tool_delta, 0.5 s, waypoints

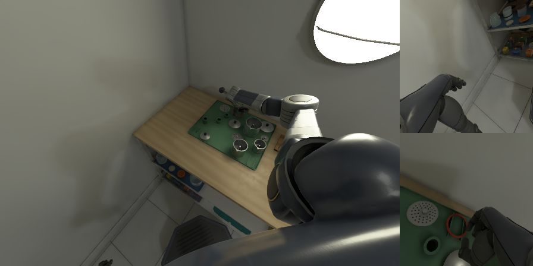R 239 643 642, 0 100 -1, 74 0 67, 6, tips 17 32 106, 18 62 108, 6 43 74, -10 40 66, -21 39 60. L -375 859 -126, 0 100 0, 50 0 -87, 96, tips 15 12 123, 21 -106 124, 4 -106 125, -13 -107 122, -28 -104 102. Base. Camera 1492, 0 80 60, 100 0 0

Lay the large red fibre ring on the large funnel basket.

R514502517499500499501t500500500i500500501m500500500r500500500l500500500 L500500500 B500500500
